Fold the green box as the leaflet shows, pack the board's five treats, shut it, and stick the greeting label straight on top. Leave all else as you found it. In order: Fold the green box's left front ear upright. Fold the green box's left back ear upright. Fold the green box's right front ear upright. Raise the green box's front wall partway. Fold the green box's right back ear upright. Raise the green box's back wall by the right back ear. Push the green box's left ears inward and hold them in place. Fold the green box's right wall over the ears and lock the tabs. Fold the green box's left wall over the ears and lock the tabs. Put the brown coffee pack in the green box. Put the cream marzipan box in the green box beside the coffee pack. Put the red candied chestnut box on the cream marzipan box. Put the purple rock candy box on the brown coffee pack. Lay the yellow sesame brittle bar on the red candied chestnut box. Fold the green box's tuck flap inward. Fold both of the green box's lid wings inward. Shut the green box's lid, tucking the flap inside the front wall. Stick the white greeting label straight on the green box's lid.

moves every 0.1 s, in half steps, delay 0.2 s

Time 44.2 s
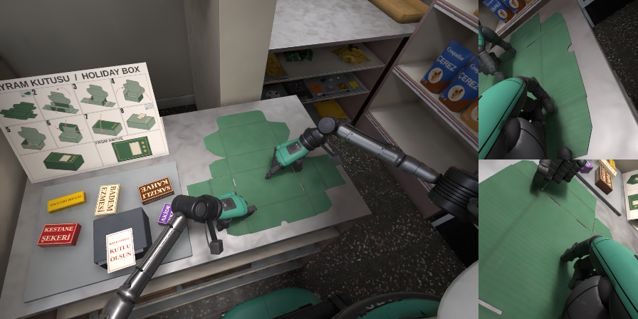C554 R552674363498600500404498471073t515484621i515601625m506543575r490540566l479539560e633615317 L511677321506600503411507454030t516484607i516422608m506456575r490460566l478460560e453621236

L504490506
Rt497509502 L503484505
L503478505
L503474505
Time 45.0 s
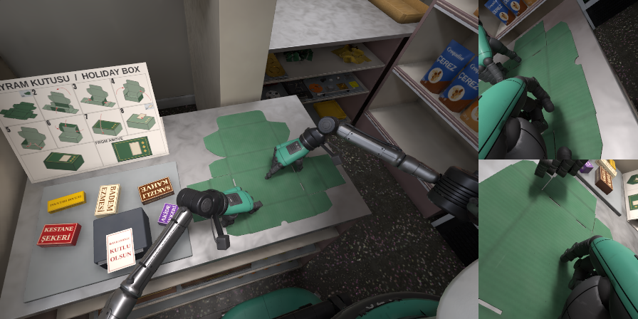C554 R552674363498600500404498471073t515484621i515601625m506543575r490540566l479539560e633615317 L514670322506600503411507454030t516484607i516422608m506456575r490460566l478460560e452620238

L535478514
Rt498509502 L543490516
L551502519
L556510523
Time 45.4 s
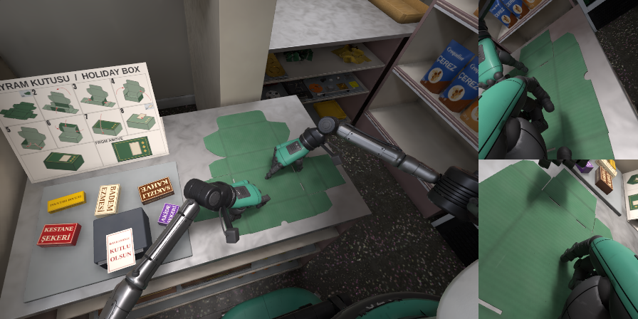C554 R552674363498600500404498471073t515485621i515601625m506543575r490540566l479539560e633615317 L520664324506600503411507454030t516484607i516422608m506456575r490460566l478460560e454621242

L554518520
L551526519
L541532516
L531536515
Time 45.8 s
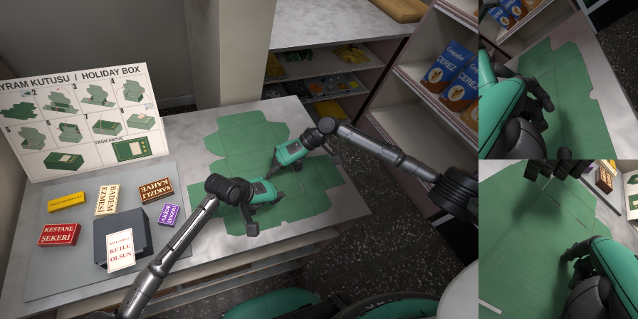C554 R552674363498600500404499471073t515485621i515601625m506543575r490540566l479539560e633615317 L531665327506600503411507454030t516484607i516422608m506456575r490460566l478460560e460624248

L524538510
L518538510
Rt497508501 L510530508
hold
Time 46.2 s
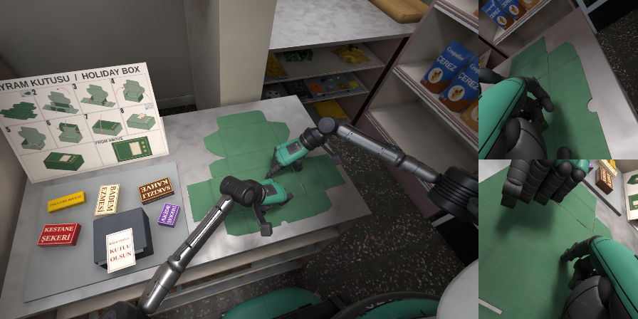C554 R552674363498600500404499471073t515485621i515601625m506543575r490540566l479539560e633615317 L538672329506600503411507454030t516484607i516422608m506456575r490460566l478460560e465628251

L493492502
L480466497
L463452492
L447458489
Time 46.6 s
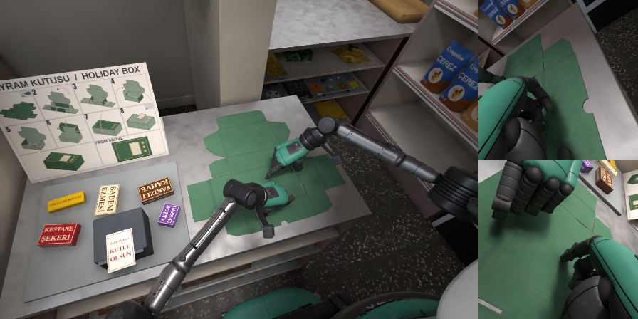C554 R552674363499600500404499471073t515485621i515602625m506543575r490540566l479539560e633615317 L539675329506600503411507454030t516484607i516422608m506456575r490460566l478460560e466629251

L435472497
L426484513
L428494539
L439500570
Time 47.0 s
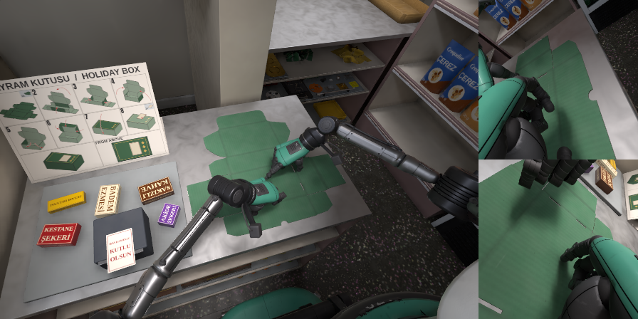C554 R552674363499600500404499471073t515485621i515602625m506543575r490540566l479539560e633615317 L529666327506600504411507454030t516484607i516422608m506456575r490460566l478460560e459624247

L447506590
L447510594
L444514591
L441516588
